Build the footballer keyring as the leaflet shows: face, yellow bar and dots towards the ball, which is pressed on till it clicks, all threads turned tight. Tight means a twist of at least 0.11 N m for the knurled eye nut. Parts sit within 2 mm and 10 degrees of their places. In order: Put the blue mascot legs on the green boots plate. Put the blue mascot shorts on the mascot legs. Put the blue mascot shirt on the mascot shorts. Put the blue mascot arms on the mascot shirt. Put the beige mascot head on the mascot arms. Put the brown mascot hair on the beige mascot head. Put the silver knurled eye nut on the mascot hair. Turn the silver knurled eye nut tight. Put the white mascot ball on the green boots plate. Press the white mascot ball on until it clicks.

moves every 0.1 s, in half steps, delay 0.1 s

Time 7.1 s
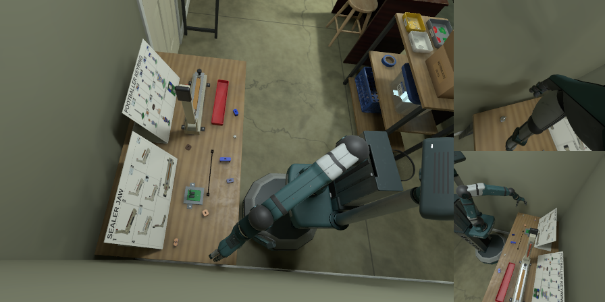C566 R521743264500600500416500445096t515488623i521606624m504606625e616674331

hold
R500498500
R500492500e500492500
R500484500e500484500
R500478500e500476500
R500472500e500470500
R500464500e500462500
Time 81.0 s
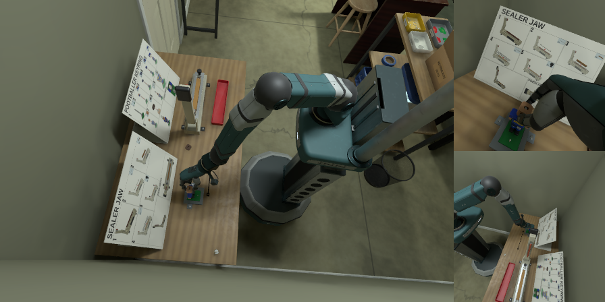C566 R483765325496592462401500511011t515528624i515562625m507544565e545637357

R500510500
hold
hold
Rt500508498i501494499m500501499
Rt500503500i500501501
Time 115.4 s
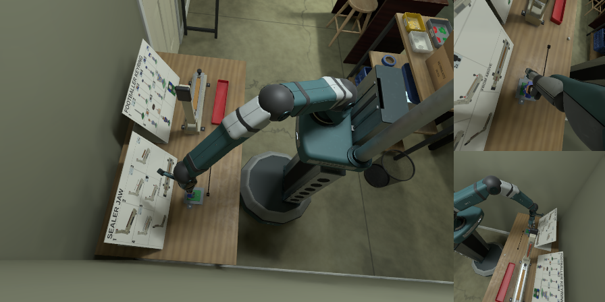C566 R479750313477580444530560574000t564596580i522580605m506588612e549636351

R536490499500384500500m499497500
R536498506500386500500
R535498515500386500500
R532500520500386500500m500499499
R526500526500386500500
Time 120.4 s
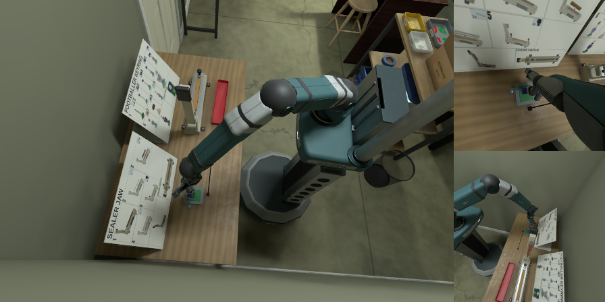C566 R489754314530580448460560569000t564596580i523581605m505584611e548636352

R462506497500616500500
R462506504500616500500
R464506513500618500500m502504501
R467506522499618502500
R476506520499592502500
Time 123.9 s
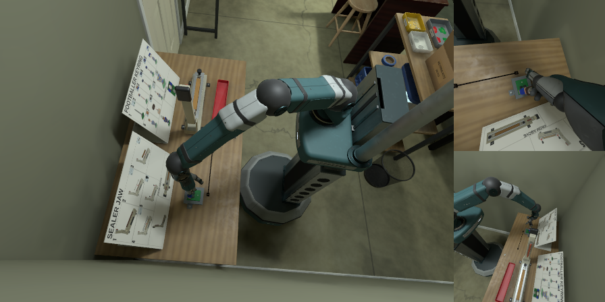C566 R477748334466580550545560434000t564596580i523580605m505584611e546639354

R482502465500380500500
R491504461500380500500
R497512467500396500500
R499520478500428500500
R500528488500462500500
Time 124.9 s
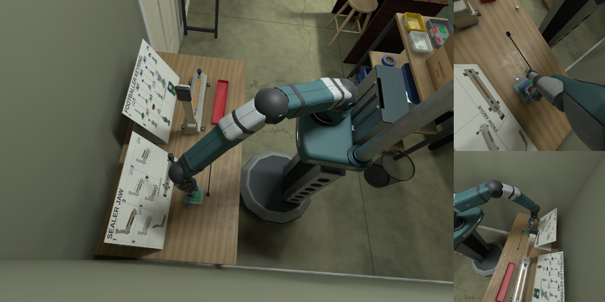C566 R472755325440580504580560495000t564596580i524579605m504582610e544644351

R517504537500622500500i499502500m501503501
R523504531500622500500
R530506524500622500500i499502500
R536506518500620500500m501504502
R538506512500620500500i499502501m502504502
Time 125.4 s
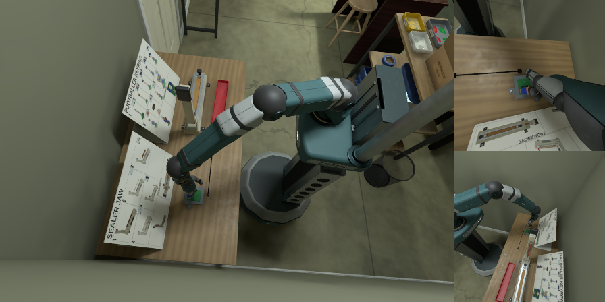C566 R479755335476580555532560427000t564596580i523580605m504582610e544642354

R540506504500620500500
R539506494501618498500i499502501m502505501
R537506486501616498500i499502500
R532506480501618498500
R529506473501616498500
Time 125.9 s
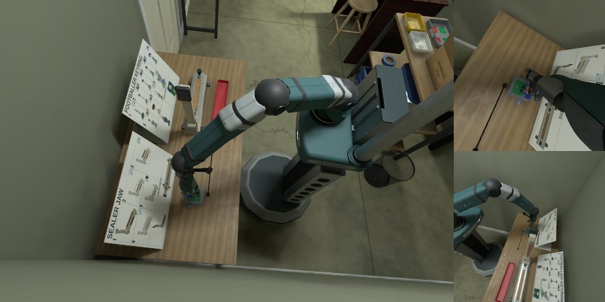C566 R489755334530580551458560431000t564596580i523581605m504583611e545639355

R520506468499614497500
R513506464499614497500
R506506464500614496500
R499506464500614496500i499500500m503504501
R492506464499614497500m503504501
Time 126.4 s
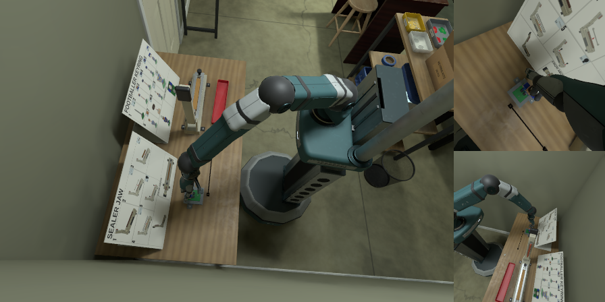C566 R495755323559580492420559509000t564596580i523581605m504584611e547636354

R485506464501612498500
R477508469501612498500i498500499
R471508475501614498500
R467508481501614498500
R463508491500616500500
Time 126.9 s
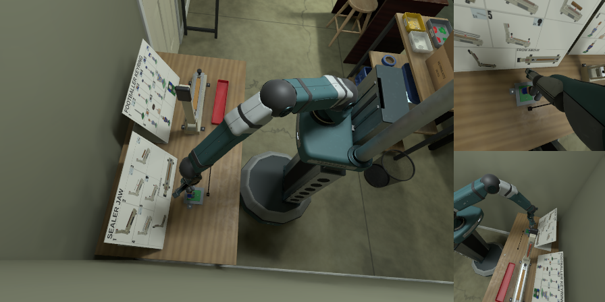C566 R489755314530580448460560569000t564596580i523581605m505584611e548637351

R461508499500616500500
R461508506499616502500
R464508515499618502500
R467508522499618502500i499500501
R476508520499592502500
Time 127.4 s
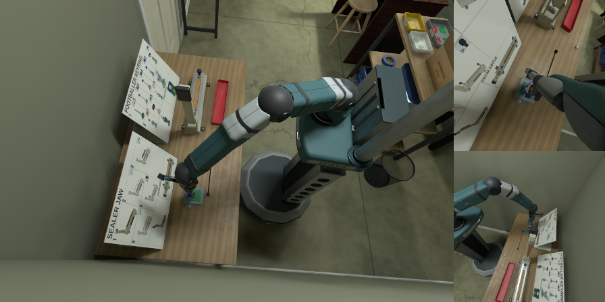C566 R476755315465580452548560565000t564596580i523581604m505584611e546641350

R488506511499548502500m503504502
hold
hold
hold
R504504493499476502500m502504501
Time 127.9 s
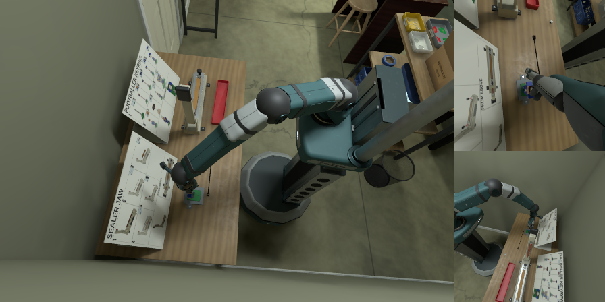C566 R474755317452580465565559547000t564596580i523581605m505584612e546642350

R510496488499448502500
R521480485499418502500m502504500
R530464483499396502500i499499499m501503500
R536468487499386502500m500500499
R538484493499386502500m498498499
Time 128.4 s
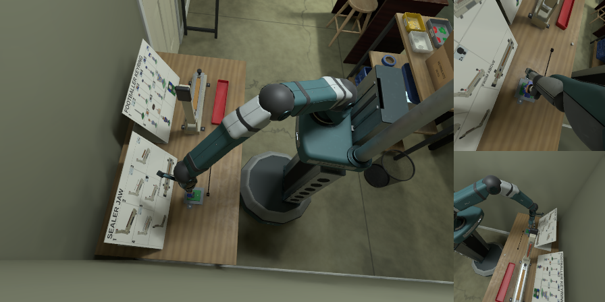C566 R478751313477580444531560574000t564596580i522581605m507588612e548637351

R537496502500386500500i501500500m498497499
R536498511500386500500
R533498519500386500500m499498500
R530500524500386500500
R522500528500386500500
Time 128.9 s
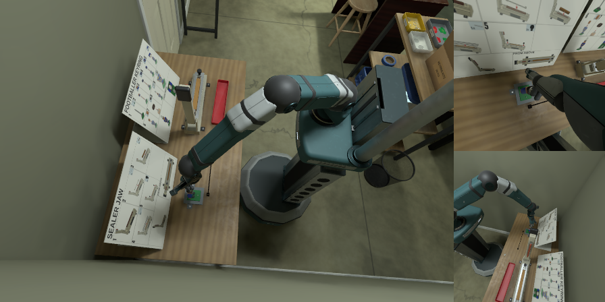C566 R490749315537580452451560563000t564596580i523580605m505585611e550632353

R515500533500386500500
R508500536501388498500
R503500537501388498500
R495500537500386500500
R487500536500386500500
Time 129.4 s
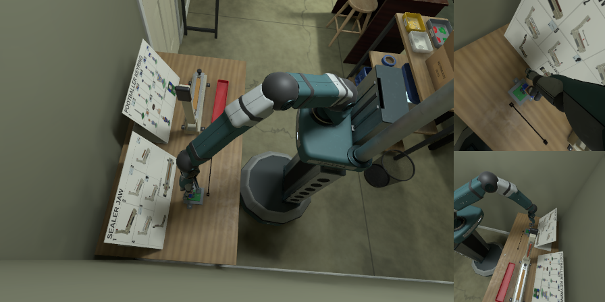C566 R495749326559580514422560481000t564596580i523580605m505584611e548633355

R480500532500386500500
R473500528500384500500
R468500520500384500500
R464500513500384500500
R464500505500382500500
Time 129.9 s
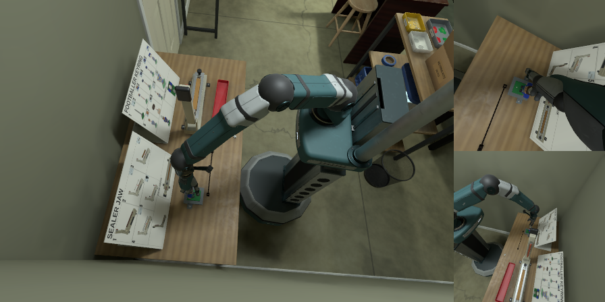C566 R488749335522580556470560426000t564596580i523580605m505584611e546636355

R463500498500380500500
R462500488500380500500
R465500480500380500500
R472500473500380500500
R477500469500380500500
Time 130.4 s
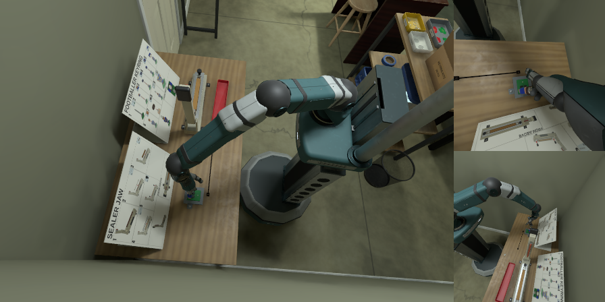C566 R476749333461580545552560440000t564596580i523580605m505584611e545639353

R486502465500378500500
R493506462500384500500
R499516471500414500500
R502526482500446500500
R503530492500474500500
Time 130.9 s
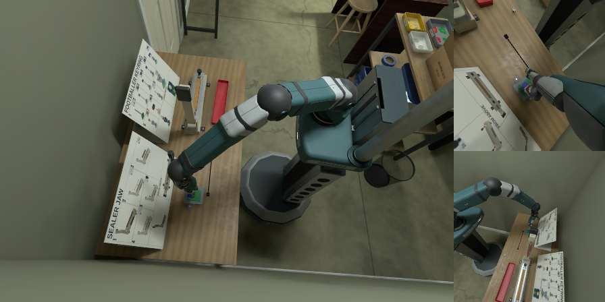C566 R472751322441580488578560516000t564596580i523580605m505584611e546641351

R500526500500500500500
R499522516500546500500
R499518528499588502500i500503501m501501500
R504506535499610502500
R510506537499614502500i499503501
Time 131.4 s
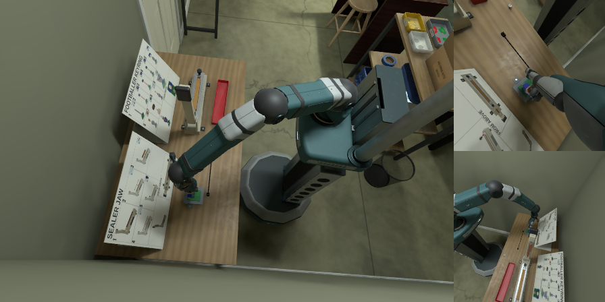C566 R472755326441580509579560489000t564596580i524579604m504582610e544644351

R518508532499614502500m501503501
R524508529499616502500
R528508523500616500500m501504501
R532508517500614500500
R536508511500614500500
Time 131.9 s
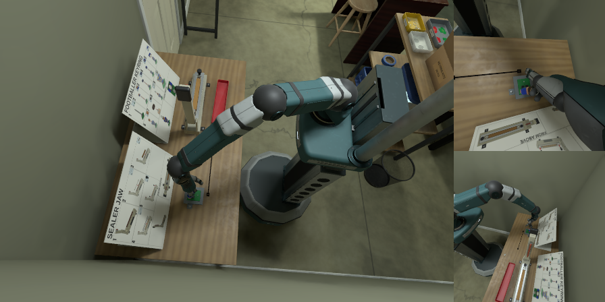C566 R478755334471580553538560430000t564596580i524580605m504582610e544643353

R537508505500614500500m502504502
R536508495501612498500i498503500m502504502
R535508489501610498500m502504502
R532508482501606498500
R527508479501602498500
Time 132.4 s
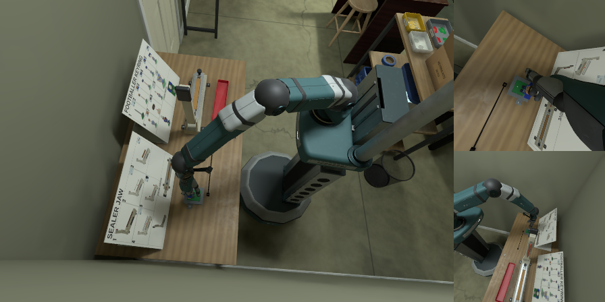C566 R490755334533581549454559434000t564596580i524580605m504583611e545638355

R519508477500594496500m502504502
R515508476500586496500m503504502
R510508476500574496500
R507508478500564496500i497503500
R503508483502550497500m504503502
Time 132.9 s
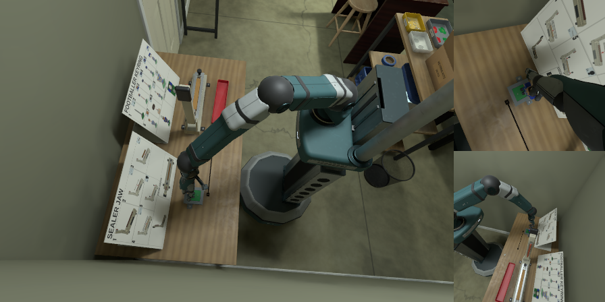C566 R495755326558581512421559483000t564596580i524580605m503585611e547636354

R503508488502538497500
R503508492502522497500i496504500
hold
Rm505501502
Rm505500502
